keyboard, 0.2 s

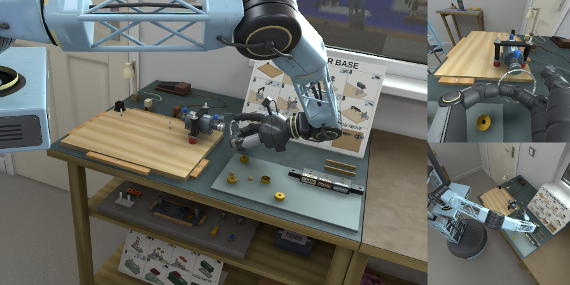R 104 560 1067, -84 42 33, 36 0 93, 0, tips 0 -11 158, 30 95 177, 0 8 160, -30 99 175. Base. Camera 615, 4 48 88, 100 -8 0

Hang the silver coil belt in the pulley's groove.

> a14 f4 w7 k3 e3 j1 middle 0 0 -1
